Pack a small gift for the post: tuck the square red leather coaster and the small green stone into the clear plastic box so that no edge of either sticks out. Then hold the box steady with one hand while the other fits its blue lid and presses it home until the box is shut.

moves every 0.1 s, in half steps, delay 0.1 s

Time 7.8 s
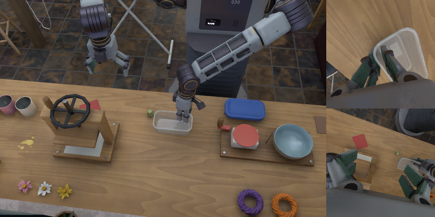C558 R449692415500600500599500489112e433646514 L515756404496600491465490407014e604656441

L528490495503516497500
L539490491502524496500
L547496488502528496500
L540502489501524498500
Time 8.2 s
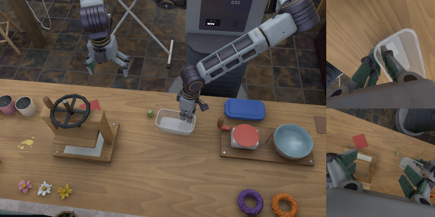C558 R449692415500600500599500489112e433646514 L520755403496600493454492411013e609656440

L530504492501518498500
L519506497502510496500
L509508500
hold
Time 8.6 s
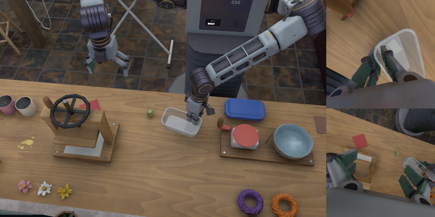C558 R449692415500600500599500489112e432646514 L526755401494600494443491419013e616657438

hold
L504506502502500496500
hold
R502496501 L504506502502500495522
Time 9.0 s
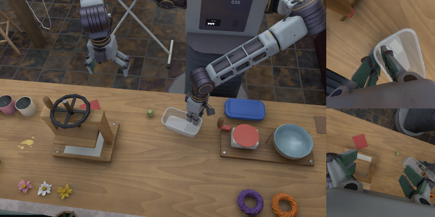C558 R449692415500600500599500489112e432646514 L526756401494600493442491419013e616657438

R495496502500508500500
R484494506500516500496 L502500501e487504501
R467492510500530500500 L502486501e492496503
R453490512499544502493 L503472503
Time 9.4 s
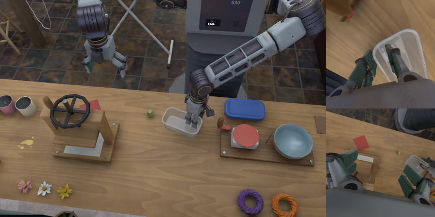C558 R446692415500600500598500480109e432646515 L526757400496600494442493419036e615657438

R442488513499554502500 L503454503
R435486513500560500496 L504436502
R433488512500562500500 L514426504500498500500
R435490513502560501497 L528424506500494500503
